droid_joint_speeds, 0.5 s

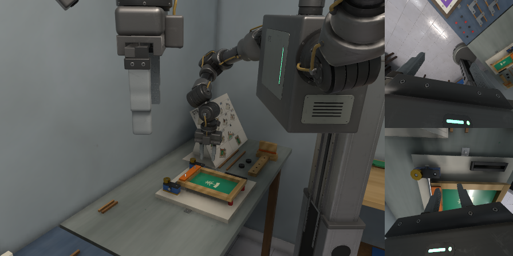R joints 55 58 -102 126 -65 -39 78, 279 -338 113, 0 0 -100, -96 29 0, 40. L joints -15 139 16 104 -69 44 127, 428 477 586, 0 0 -100, 0 -100 0, 110. Torso joints 929. Base. Camera 381 856 703, -3 -93 -36, -100 2 2

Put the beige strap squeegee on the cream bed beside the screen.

[-0.51, 0.75, -0.04, 0.24, 0.83, -0.19, -1.88, 0.64, 0.00, 0.00, 0.00, 0.00, 0.00, 0.00, 0.00, 0.00, 0.000, 0.000, 0.000, 0.000]
